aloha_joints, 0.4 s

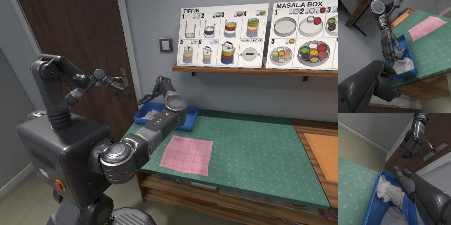R joints 94 6 -84 52 111 -66 -46, 588 70 897, 0 0 -100, 5 100 0, 28, tips 58 102 75, 26 140 100, 4 148 107, -17 140 103, -39 118 90. L joints 66 50 -36 87 93 -82 -36, 550 267 933, 5 -9 -100, -47 88 -10, 32, tips 15 -23 125, 21 -70 126, 4 -71 125, -12 -71 121, -27 -73 110. Torso joints 218. Base. Camera -180 -563 1509, 70 45 -55, 51 -86 -7
[1.147, 0.871, -0.633, 1.512, 1.615, -1.425, -0.623, 0.33, 0.015, -0.023, 0.125, 0.021, -0.070, 0.126, 0.004, -0.071, 0.125, -0.012, -0.071, 0.121, -0.027, -0.073, 0.110, 1.644, 0.108, -1.470, 0.911, 1.929, -1.149, -0.807, 0.29, 0.058, 0.102, 0.075, 0.026, 0.140, 0.100, 0.004, 0.148, 0.107, -0.017, 0.140, 0.103, -0.039, 0.118, 0.090, 0.218, 0.000, 0.000, 0.000]

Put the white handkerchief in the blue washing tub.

[1.147, 0.871, -0.633, 1.512, 1.615, -1.425, -0.623, 0.33, 0.015, -0.024, 0.125, 0.021, -0.070, 0.126, 0.004, -0.071, 0.125, -0.013, -0.070, 0.121, -0.027, -0.073, 0.110, 1.644, 0.108, -1.470, 0.911, 1.929, -1.150, -0.807, 0.00, 0.032, 0.080, 0.096, 0.029, 0.114, 0.119, 0.005, 0.040, 0.064, -0.009, 0.038, 0.059, -0.022, 0.036, 0.059, 0.218, 0.000, 0.000, 0.000]
